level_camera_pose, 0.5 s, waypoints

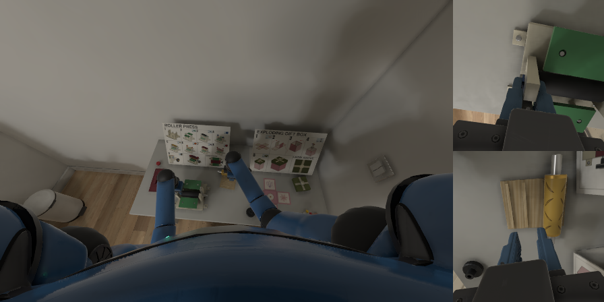R 33 856 354, 0 100 -1, 8 0 100, 26. L -282 882 270, 0 100 0, 100 0 -9, 20. Base. Camera 957, 0 85 53, 100 0 0
R508714338500600499508500600026 L430720318500600500600500491020 B500500500

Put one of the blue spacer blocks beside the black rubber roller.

L430721318500600500600500491000
